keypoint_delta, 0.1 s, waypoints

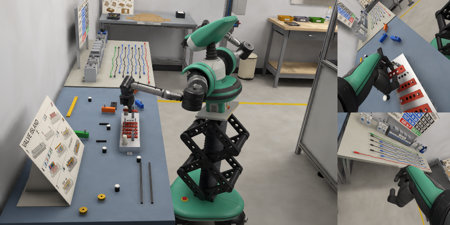R 186 673 2448, -1 100 -1, -90 0 44, 12, tips 17 27 106, 17 66 108, 6 43 74, -10 40 66, -21 40 59. L -152 808 1649, 2 100 -2, 10 -2 -99, 7, tips 18 -31 107, 18 -61 108, 6 -45 63, -10 -43 56, -22 -41 51. Base. Camera 897, 3 44 90, 100 -7 0

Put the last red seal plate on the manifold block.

R500500500504500498496500502t500500500i501500500m500500500r500499500l500500500 L499531500501499507503499492t500495497i501507496m500501501r500500500l501501501 B500500500
